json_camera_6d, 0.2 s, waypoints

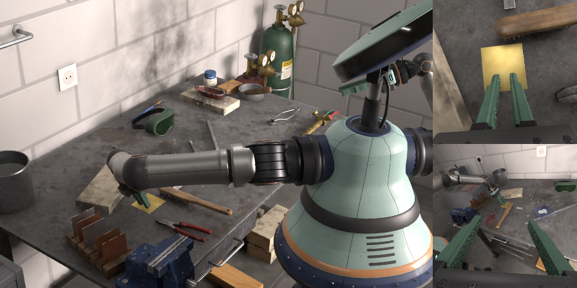R 367 -153 1698, -94 30 18, 12 -19 97, 80. L -226 183 1843, 22 60 77, 81 33 -49, 16. Camera 1107, 3 -86 -50
{"right": {"position": [0.367, -0.153, 1.698], "rotation": [-0.331, -0.932, -0.145, 0.121, -0.194, 0.974], "gripper": 0.080}, "left": {"position": [-0.226, 0.183, 1.843], "rotation": [0.545, -0.729, 0.414, 0.810, 0.329, -0.486], "gripper": 0.016}}

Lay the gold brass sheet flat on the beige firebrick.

{"right": {"position": [0.367, -0.153, 1.698], "rotation": [-0.331, -0.932, -0.145, 0.121, -0.194, 0.974], "gripper": 0.080}, "left": {"position": [-0.210, 0.191, 1.835], "rotation": [0.510, -0.742, 0.436, 0.835, 0.304, -0.459], "gripper": 0.016}}
